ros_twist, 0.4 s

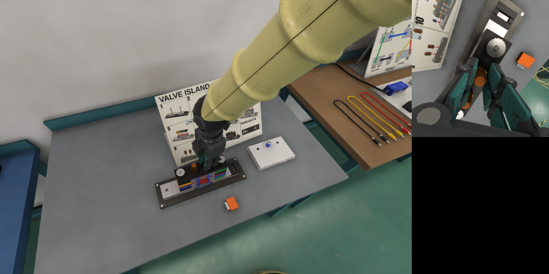R 666 -274 1001, 1 0 -100, -90 43 -1, 21. Base. Camera 527 -21 1544, 30 -49 -82, -85 -53 2

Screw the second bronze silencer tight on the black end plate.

twist: {linear: {x: -0.001, y: 0.000, z: 0.001}, angular: {x: 0.00, y: 0.00, z: 0.07}}
gripper: {position: 0.031}
cmd_vel: {linear: {x: 0.000, y: 0.000}, angular: {z: 0.000}}
